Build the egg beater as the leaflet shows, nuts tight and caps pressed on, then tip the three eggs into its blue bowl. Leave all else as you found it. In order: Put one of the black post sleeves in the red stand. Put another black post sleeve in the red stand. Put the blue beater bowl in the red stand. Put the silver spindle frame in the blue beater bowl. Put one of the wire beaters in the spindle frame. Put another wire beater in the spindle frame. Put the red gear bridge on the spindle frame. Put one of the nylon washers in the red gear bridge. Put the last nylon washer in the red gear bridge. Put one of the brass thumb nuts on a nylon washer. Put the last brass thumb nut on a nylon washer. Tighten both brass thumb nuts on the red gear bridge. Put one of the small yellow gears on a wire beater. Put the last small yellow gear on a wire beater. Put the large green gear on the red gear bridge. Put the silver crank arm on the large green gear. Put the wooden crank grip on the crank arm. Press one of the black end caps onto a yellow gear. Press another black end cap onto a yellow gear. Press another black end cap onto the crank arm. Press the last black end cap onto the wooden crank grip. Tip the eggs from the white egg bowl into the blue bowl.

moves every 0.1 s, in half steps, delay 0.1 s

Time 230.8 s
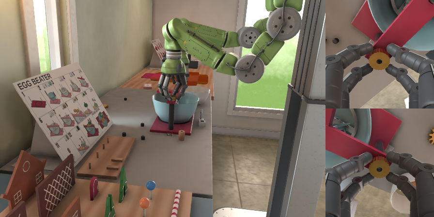C517 R527569593500600500464500593020t518482646i518518646m482517646r482483646e604513590 L517570526500600500587500550019t518517646i518482646m482482647r482518646e584534499

R503500500500504500500t500504500i500496500m500496500r500503500 L501498499500508500500t500496501i500504501m500505500r500496501
R503498500500510500500i500496500 L501498499500514500500m500505500
R501498499500516500500t500504500i500496500m500496500r500503500 L503500500500524500500t500498500i500503500m500502500r500498500
R501498499500528500500t500499500m500497500r500503500 L503500500500544500500t500495498i500507497m500507497r500492497
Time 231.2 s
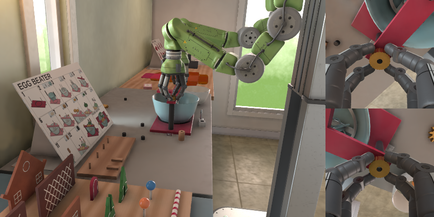C517 R527570593500600500468500595013t518485646i518514646m482514646r482485646e604514590 L517569526500600500590500543013t518514647i518485647m482486647r482515647e584534499

R503498500500540500500t500503499i500495498m500495498r500504499 L501498499500564500500t500492496i500512495m500512495r500487494
R501498501500552500500t500507497i500490495m500489495r500510496 L501498499500580500500t500493497i500510496m500509496r500490496
R501500501500560500500t500510496i500486493m500485493r500513494 L501498501501592501500t500494497i500510496m500509496r500491496
R501498499501564501500m500488495 L501496501501598501500t500493497i500511495m500510495r500489495
